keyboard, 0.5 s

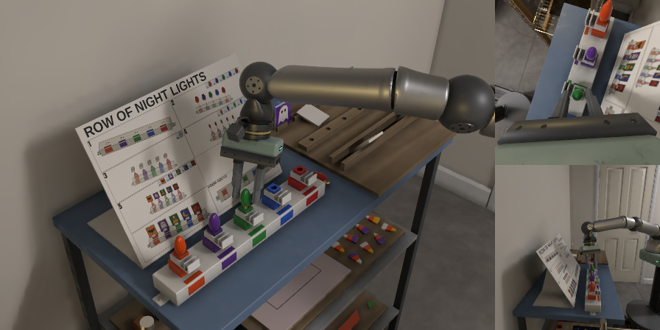R -5 731 866, -12 94 -32, -94 0 35, 31. Base. Camera 1703, 0 61 80, 100 0 0

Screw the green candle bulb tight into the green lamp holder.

> f5 s1 x15
